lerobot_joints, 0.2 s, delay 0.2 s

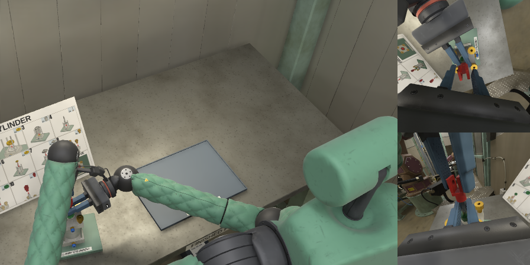R joints 32 -11 -53 67 -86 51 -77, 645 487 175, -20 97 -14, 98 21 0, 14. L joints 14 50 -11 112 55 -109 87, 646 486 228, 0 -1 -100, -88 47 0, 37. Torso joints 832. Base. Camera -383 644 1656, 60 -33 -73, -37 -92 12
{"right_j1.pos": 32.0, "right_j2.pos": -11.0, "right_j3.pos": -52.5, "right_j4.pos": 67.2, "right_j5.pos": -85.9, "right_j6.pos": 50.8, "right_j7.pos": -76.8, "right_grip.pos": 12, "left_j1.pos": 14.0, "left_j2.pos": 50.4, "left_j3.pos": -10.5, "left_j4.pos": 112.1, "left_j5.pos": 55.4, "left_j6.pos": -108.6, "left_j7.pos": 86.6, "left_grip.pos": 33, "t1.pos": 832.3, "forward.pos": 0.0, "left.pos": 0.0, "turn_left.pos": 0.0}

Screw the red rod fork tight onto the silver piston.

{"right_j1.pos": 32.1, "right_j2.pos": -11.0, "right_j3.pos": -52.5, "right_j4.pos": 67.2, "right_j5.pos": -85.9, "right_j6.pos": 50.8, "right_j7.pos": -76.7, "right_grip.pos": 0, "left_j1.pos": 13.2, "left_j2.pos": 46.9, "left_j3.pos": -7.3, "left_j4.pos": 112.1, "left_j5.pos": 52.2, "left_j6.pos": -111.8, "left_j7.pos": 104.9, "left_grip.pos": 0, "t1.pos": 832.3, "forward.pos": 0.0, "left.pos": 0.0, "turn_left.pos": 0.0}
